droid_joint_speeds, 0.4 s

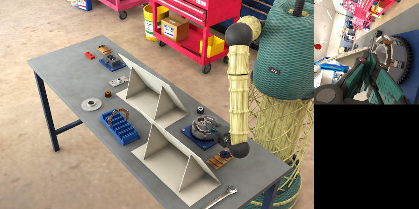R joints 117 -15 20 91 -42 -104 82, 614 -102 109, -46 -86 -22, 11 20 -97, 1. Torso joints 676. Camera 1828 531 1301, -61 -49 -62, -62 78 -1

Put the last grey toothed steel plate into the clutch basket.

[-0.04, 0.01, 0.01, -0.02, -0.02, 0.00, 0.03, 1.00, -0.002]
